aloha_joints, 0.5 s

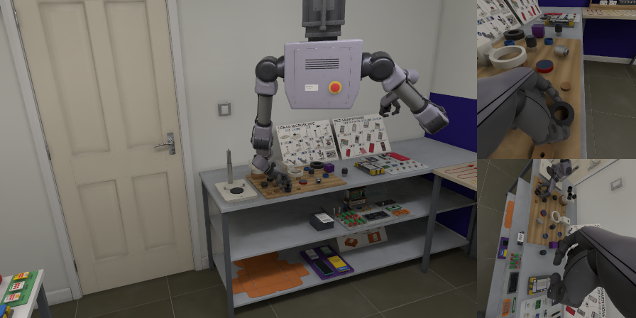R joints 11 44 126 66 -95 -60, 458 -353 1213, 34 -25 -91, 11 97 -23, 4, tips 15 33 108, 22 60 109, 5 44 74, -11 40 66, -27 38 59. L joints 6 8 58 59 -61 -47, 369 181 805, -33 -43 -84, -85 52 7, 24, tips 14 -18 125, 23 -70 126, 5 -44 67, -11 -40 59, -27 -38 54. Torso joints 762. Base. Camera -1480 -14 1639, 92 23 -33, 23 -97 -5
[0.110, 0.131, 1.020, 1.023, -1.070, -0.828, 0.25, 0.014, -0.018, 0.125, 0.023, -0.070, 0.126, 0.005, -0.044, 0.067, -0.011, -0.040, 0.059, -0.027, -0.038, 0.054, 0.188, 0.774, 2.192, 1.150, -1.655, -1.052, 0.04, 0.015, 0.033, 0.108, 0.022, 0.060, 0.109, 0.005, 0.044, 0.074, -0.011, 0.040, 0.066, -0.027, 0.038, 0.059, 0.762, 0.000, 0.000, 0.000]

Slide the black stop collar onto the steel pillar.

[-0.076, 0.200, 1.567, 0.955, -1.235, -0.467, 0.09, 0.016, -0.030, 0.123, 0.022, -0.059, 0.123, 0.005, -0.045, 0.063, -0.012, -0.042, 0.056, -0.027, -0.039, 0.051, 0.188, 0.774, 2.192, 1.150, -1.655, -1.052, 0.04, 0.015, 0.032, 0.109, 0.022, 0.061, 0.109, 0.005, 0.044, 0.074, -0.012, 0.040, 0.065, -0.027, 0.038, 0.059, 0.762, 0.000, 0.000, 0.000]
